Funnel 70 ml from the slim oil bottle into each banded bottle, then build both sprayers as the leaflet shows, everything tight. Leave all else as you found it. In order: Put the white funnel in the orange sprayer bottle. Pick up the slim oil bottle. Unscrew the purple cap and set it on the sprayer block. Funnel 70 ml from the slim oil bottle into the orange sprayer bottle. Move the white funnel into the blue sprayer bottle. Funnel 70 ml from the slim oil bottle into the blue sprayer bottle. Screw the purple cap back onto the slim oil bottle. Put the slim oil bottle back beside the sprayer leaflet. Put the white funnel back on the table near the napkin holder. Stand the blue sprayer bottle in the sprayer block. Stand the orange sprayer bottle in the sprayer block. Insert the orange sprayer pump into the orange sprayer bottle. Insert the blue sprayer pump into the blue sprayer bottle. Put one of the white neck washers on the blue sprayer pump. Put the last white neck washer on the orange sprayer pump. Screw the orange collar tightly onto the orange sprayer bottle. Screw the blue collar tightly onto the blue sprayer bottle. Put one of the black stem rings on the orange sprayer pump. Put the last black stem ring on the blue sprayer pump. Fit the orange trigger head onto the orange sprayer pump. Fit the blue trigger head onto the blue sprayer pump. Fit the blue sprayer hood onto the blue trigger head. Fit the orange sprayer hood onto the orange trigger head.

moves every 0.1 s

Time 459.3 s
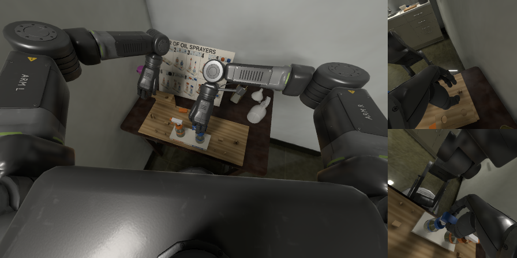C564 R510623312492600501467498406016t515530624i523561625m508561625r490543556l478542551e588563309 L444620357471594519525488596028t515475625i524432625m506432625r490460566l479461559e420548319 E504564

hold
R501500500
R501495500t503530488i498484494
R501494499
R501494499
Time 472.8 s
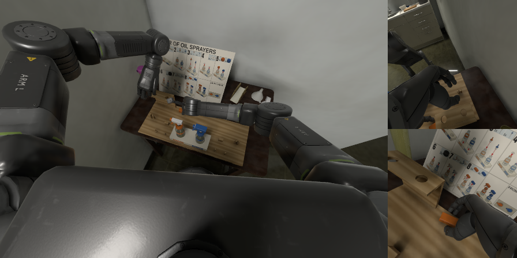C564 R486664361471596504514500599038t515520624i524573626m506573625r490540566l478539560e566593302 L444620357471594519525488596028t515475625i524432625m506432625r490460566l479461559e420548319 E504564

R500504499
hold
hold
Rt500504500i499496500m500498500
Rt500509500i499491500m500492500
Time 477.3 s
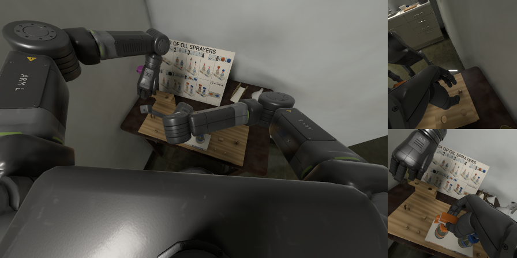C564 R484622321474595515537495593017t515531624i524562626m506563624r490543556l478542551e563586307 L444620357471594519525488596028t515475625i524432625m506432625r490460566l479461559e420548319 E504564

R501506499
R501505499
R501503499
hold
hold
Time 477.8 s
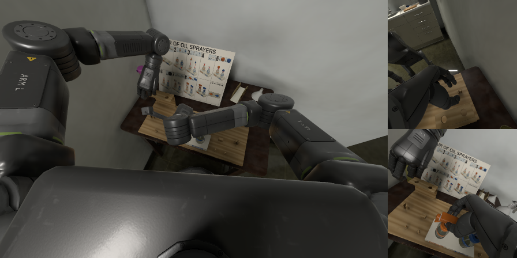C564 R484624321474595515537495593017t515531624i524562626m506563624r490543556l478542551e564587306 L444620357471594519525488596028t515475625i524432625m506432625r490460566l479461559e420548319 E504564

hold
R501502499
R501505499
R501507499
R501507499
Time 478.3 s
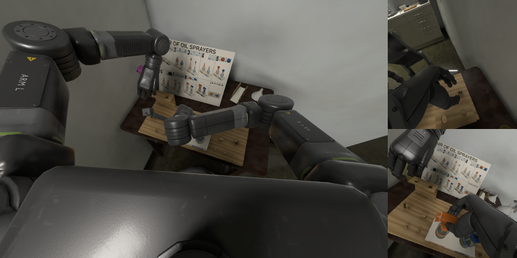C564 R484626321474595516537495593016t515531624i524562626m506563624r490543556l478542551e564588306 L444620357471594519525488596028t515475625i524432625m506432625r490460566l479461559e420548319 E504564

R502510499t504529488i497483494m499487495
R502512499t504533486i497481493m499486494
R502512499t504536483i497480492m499484493
R501510499
R501505499t504536483
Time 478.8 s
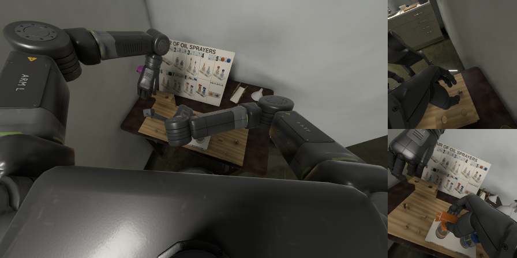C564 R484626321473595516537495593016t516532624i525562626m506563624r490543556l478542551e564588306 L444620358471594519525488596028t515475625i524432625m506432625r490460566l479461559e420548320 E504564

R501500499
R501496499e499495502
R501493499
Rt504532486i496482493m500486494
R501495498t503525490i497486495m500489495
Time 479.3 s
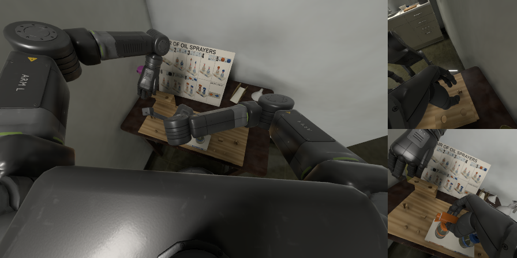C564 R484625321474595515537495593016t515531624i525562626m506563624r490543556l478542551e564587306 L444620357471594519525488596028t515475625i524432625m506432625r490460566l479461559e420548319 E504564

Rt503523492i497487496m500490496
hold
Rt503523492
R501500499t503523492i498488496
R501503499m499491496
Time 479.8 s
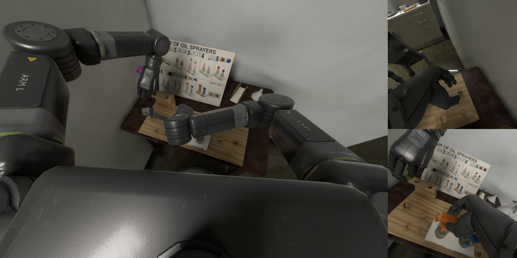C564 R484625321474595515537495593017t515531624i524562626m507563625r490543556l478542551e564587306 L444620357471594519525488596028t515475625i524432625m506432625r490460566l479461559e420548319 E504564

R501506499m499490496
R501507499t504524491i498487495
R501504499
R501501499t504528488i497485494m499488494
R501499499t502515496i498492498m499494498
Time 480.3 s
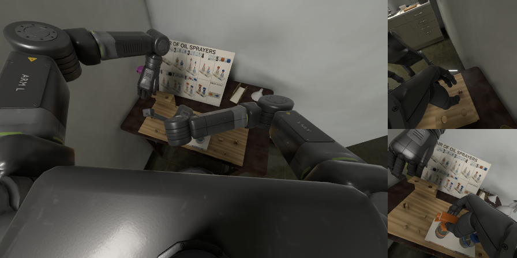C564 R484626321474595516537495593016t515531624i524562626m506563624r490543556l478542551e564588306 L444620357471594519525488596028t515475625i524432625m506432625r490460566l479461559e420548319 E504564

Rt499500500i500500501m500500501
Rt500499500i500501500m500501500
Rt500499500i500501500m500502500
Rt500499499i500502499m500502499
Rt500498500i500503500m500503500
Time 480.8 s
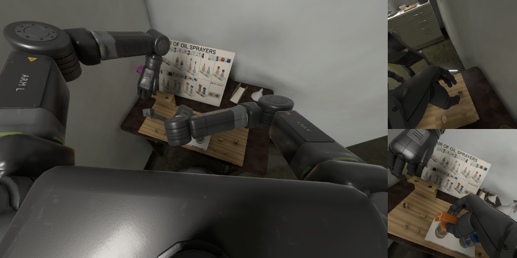C564 R484626321474595515537495593022t515528624i524565626m506566624r490543556l478542551e564588306 L444620357471594519525488596028t515475625i524432625m506432625r490460566l479461559e420548319 E504564

Rt500493500i500509499m500507500r500498504l501498502
Ri500507500m500505501r500499503l501497503
Rt500496500r500498507l500498505
Ri499500500
R501494499r500500504l500500502
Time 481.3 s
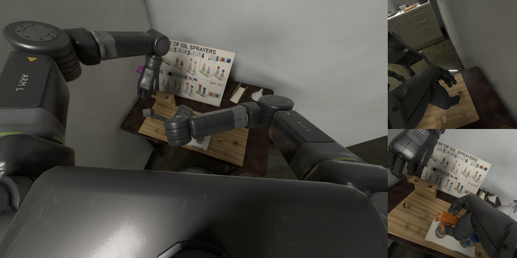C564 R484626321474595515537495593034t515522624i524572626m506571625r490541563l478539556e564588306 L444620357471594519525488596028t515475625i524432625m506432625r490460566l479461559e420548319 E504564

R503485498r500500502l501500502
R504478497r500500502
R504475497e500489506
R503480498r500500502l500500502e499490506
R502489498r500499501
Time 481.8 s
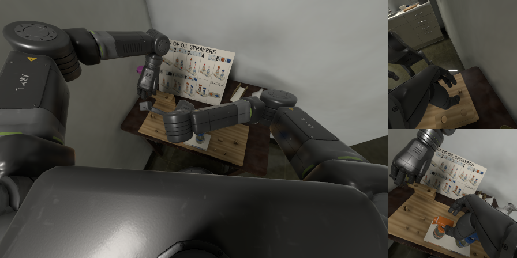C564 R485617320474595516537495593034t515522624i523571625m506571625r490541566l479539559e564584308 L444620357471594519525488596028t515475625i524432625m506432625r490460566l479461559e420548319 E504564

hold
hold
hold
R513499501500498499500t500494500i500506500m500506500 Lt500505500i500495500m500495501
R527498503499495497500t500488500i500512500m500512500 Lt500511500i500489500m500489501
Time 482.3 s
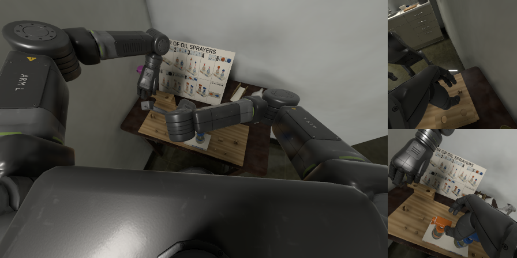C564 R488617320475596515536495593040t515519624i523574625m506574625r490540566l478539559e565584308 L444620357471594519525488596033t515477625i524429625m506429625r490460566l479461559e420548319 E504564

R543497505499493496500t500488500i500512500m500512500e549487497 Lt500515500i500485500m500485500
R553496506498491495500e559482492
R558496507498490494500e565479486
R558496507498490494500e565478480
R558496507498490494500e564478473
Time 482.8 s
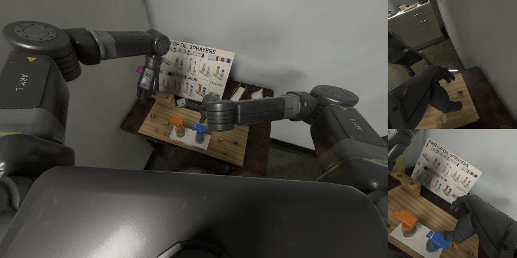C564 R514616324482598509520495598060t515509624i523584625m506584625r490540566l478539559e593575303 L444620357471594519525488596059t515490625i524416625m506416625r490460566l479461559e419548319 E504564

R557497506498490494500e562477467
R557496507498490494500e558475462
R557497507499490494500e553475457
R557496507499491494500e547476454
R557496507498491494500e542477451
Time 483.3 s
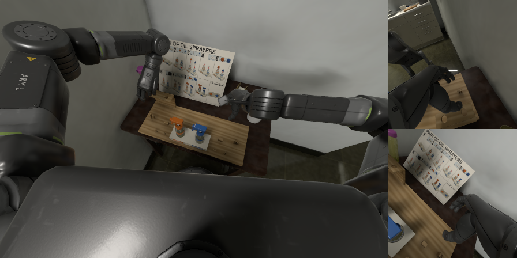C564 R542614327491600504503497600060t515509624i523584625m506584625r490540566l478539559e621564284 L444620357471594519525488596059t515490625i524416625m506416625r490460566l479461559e419548319 E504564

R556496507498490494500e535478451
R555496507498490494500
R547497505499492494500
R536497504499494496500
R520498502
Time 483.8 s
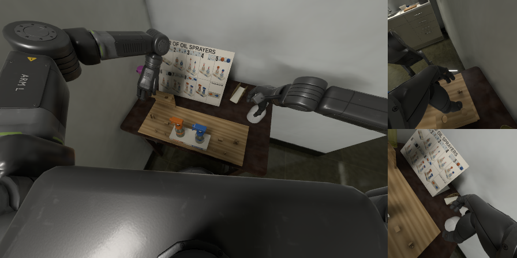C564 R565613330499600500490500599060t515509624i523584625m506584625r490540566l478539559e633556263 L443620357471594519525488596059t515490625i524416625m506416625r490460566l479461559e419548319 E504564

R508499501500499499500
hold
hold
hold
hold
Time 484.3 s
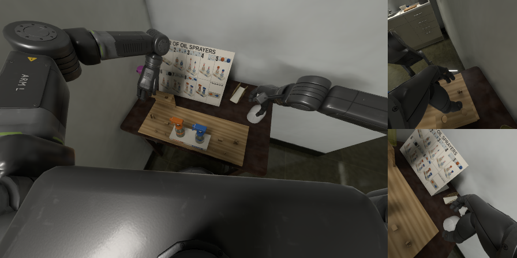C564 R566613331500600500489500599060t515509624i523584625m506584625r490540566l478539559e634555261 L444620357471594519525488596059t515490625i524416625m506416625r490460566l479461559e419548319 E504564

hold
R498498499
hold
R498498499
hold
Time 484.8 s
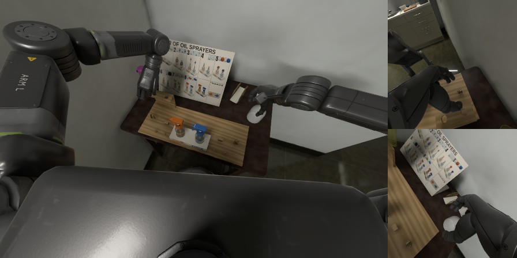C564 R566613331500600500489500599060t515509624i523584625m506584625r490540566l478539559e634555262 L444620357471594519525488596059t515490625i524416625m506416625r490460566l479461559e419548319 E504564

hold
R499499499
hold
hold
hold
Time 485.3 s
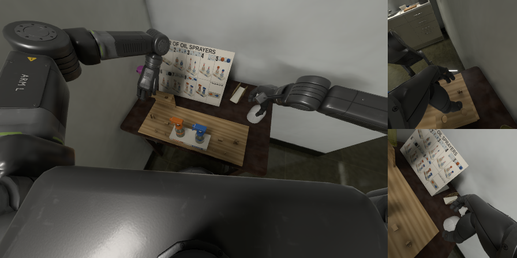C564 R566613331500600500489500599060t515509624i523584625m506584625r490540566l478539559e634555262 L444620357471594519525488596059t515490625i524416625m506416625r490460566l479461559e419548319 E504564

hold
hold
hold
hold
hold
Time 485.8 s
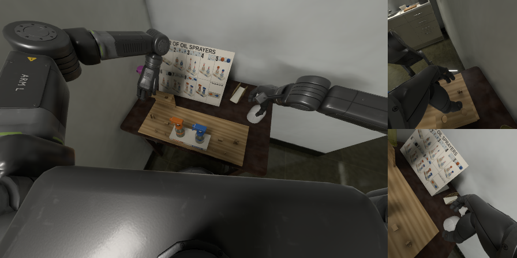C564 R566613331500600500489500599060t515509624i523584625m506584625r490540566l478539559e634555262 L444620357471594519525488596059t515490625i524416625m506416625r490460566l479461559e419548319 E504564

hold
hold
hold
hold
hold
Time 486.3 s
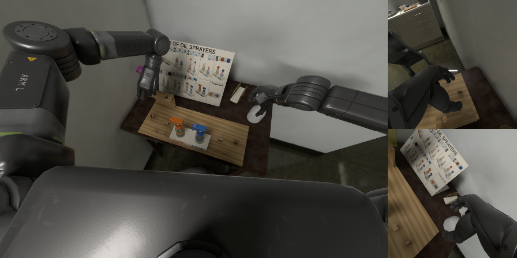C564 R566613331500600500489500599060t515509624i523584625m506584625r490540566l478539559e634555262 L444620357471594519525488596059t515490625i524416625m506416625r490460566l479461559e419548319 E504564

done
